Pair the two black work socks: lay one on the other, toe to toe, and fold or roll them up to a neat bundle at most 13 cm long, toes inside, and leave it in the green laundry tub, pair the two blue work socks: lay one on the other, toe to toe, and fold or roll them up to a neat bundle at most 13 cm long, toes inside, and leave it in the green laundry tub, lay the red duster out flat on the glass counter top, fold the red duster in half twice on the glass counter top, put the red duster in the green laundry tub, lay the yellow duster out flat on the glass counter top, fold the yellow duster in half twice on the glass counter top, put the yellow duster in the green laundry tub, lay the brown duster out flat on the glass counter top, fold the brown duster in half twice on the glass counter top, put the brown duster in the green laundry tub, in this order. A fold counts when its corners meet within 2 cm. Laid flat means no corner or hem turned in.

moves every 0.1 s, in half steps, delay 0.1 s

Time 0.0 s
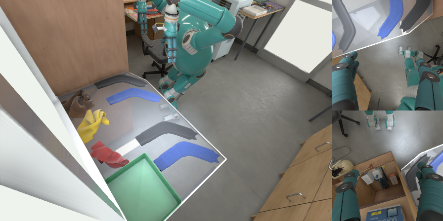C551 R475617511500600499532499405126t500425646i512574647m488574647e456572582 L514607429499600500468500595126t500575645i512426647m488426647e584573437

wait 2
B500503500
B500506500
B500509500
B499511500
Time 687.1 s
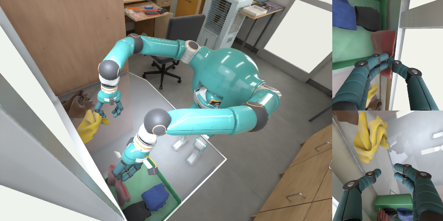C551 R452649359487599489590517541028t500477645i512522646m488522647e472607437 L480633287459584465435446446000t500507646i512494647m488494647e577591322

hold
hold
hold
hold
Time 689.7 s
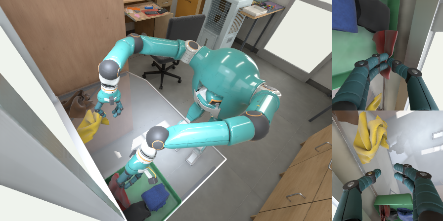C551 R452649359487599489590517541028t500477645i512522646m488522647e472607438 L481653286456582464437443447000t500507646i512494647m488494647e580595317

L524546521508500489500
L521548518508500489500
L518550515511500486500
L516548513511500486500
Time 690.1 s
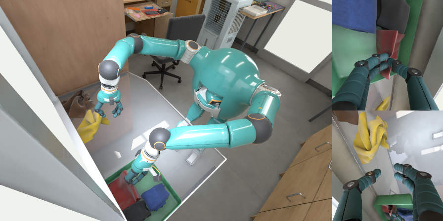C551 R452649359487599489590517541028t500477645i512522646m488522647e472607438 L487662291463588469433452444000t500507646i512494647m488494647e582597315

L510538510510500490500
L506526506507500493500
L503520503506500494500
L503520503504500496500
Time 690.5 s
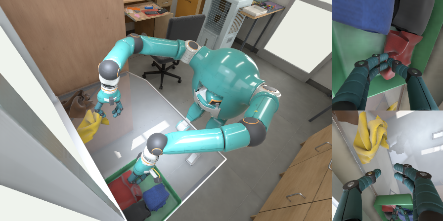C551 R452649359487599489590517541028t500477645i512522646m488522647e472607437 L489670293470592475429461441000t500507646i512494647m488494647e580602315

L501512501
L500502500500500497500
L500500500
L500500500500500500500
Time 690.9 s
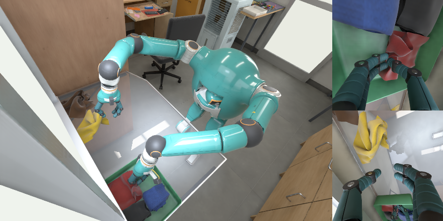C551 R452649359487599489590517541028t500477645i512522646m488522647e472607438 L490673293473593477428465440000t500507646i512494647m488494647e578604316

hold
L500498500
L497488503
L496476507501500499500
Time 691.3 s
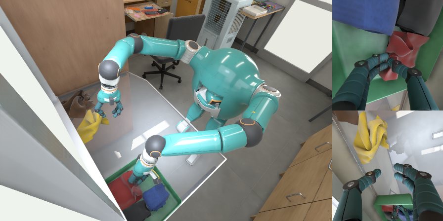C551 R452649359487599489590517541028t500477645i512522646m488522647e472607437 L490673293473593477428464440000t500507646i512494647m488494647e578604316

L494468509
L497470508501500499500
L503486511503500497500
L509500514
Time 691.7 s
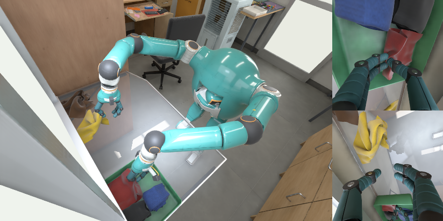C551 R452649359487599489590517541028t500477645i512522646m488522647e472607438 L489667295473594478428465440000t500507646i512494647m488494647e578601317

L511506514501500499500
L513504513501500499500
L510508507
L507512501501500499500
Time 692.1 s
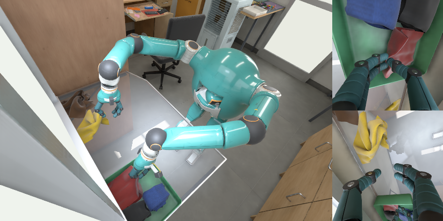C551 R452649359487599489590517541028t500477645i512522646m488522647e472607437 L491667298475594479427467439000t500507646i512494647m488494647e579600316

L504514499503500497500
L504512499
hold
hold
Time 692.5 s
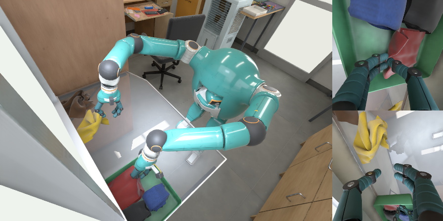C551 R452649359487599489590517541028t500477645i512522646m488522647e472607437 L492670298476595480427469439000t500507646i512494647m488494647e580601316

hold
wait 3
L500498500t500478487i500519490m500518490
Lt500487492i500510494m500510494
L500498500t500503498i500497498m500496498
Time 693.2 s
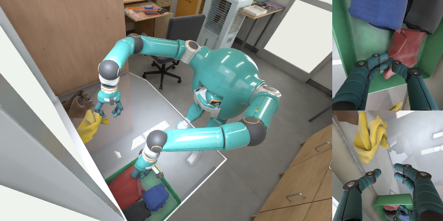C551 R452649359487599489590517541028t500477645i512522646m488522647e472607438 L492670298476595480427469439000t500507645i512493647m488493647e580601315

Lt500512500i500489499m500489500
Lt500514501i500488500m500488500
Li500490501m500491501
Lt500504500i500496500m500496500
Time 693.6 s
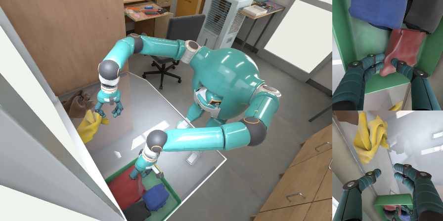C551 R452649359487599489590517541028t500477645i512522646m488522647e472607437 L492670298476595480427469439017t500518645i512484646m488484646e580601315

Li500499500m500499500
L503498489501500496500t500499500
L507498470507500490500
L510498462511500486500
